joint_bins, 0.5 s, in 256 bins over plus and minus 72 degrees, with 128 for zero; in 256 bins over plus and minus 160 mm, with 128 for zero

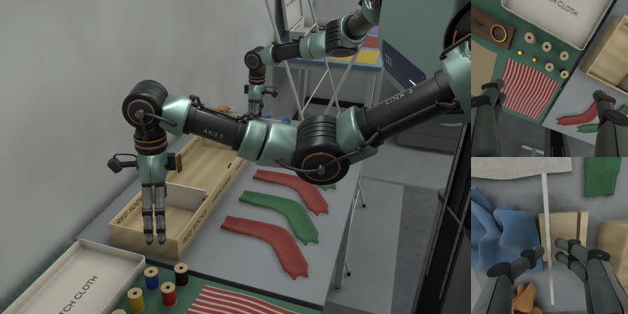R joints 4 55 51 59 -72 -99, 350 -683 82, 0 0 -100, 40 92 0, 15, tips 0 -16 145, 12 16 146, -12 16 146. L joints 45 -17 64 -12 -109 98, 613 96 252, 0 0 -100, 0 -100 0, 126, tips 0 75 145, 12 -74 147, -12 -74 147. Torso joints 880. Base. Camera 487 840 800, -3 -87 -50, -100 4 -1

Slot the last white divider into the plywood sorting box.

128 128 128 128 128 128 1 128 133 128 128 123 128 128 122 128 128 128 128 128 128 128 255 128 128 128 128 128 128 128 128 128 128 128 128 128
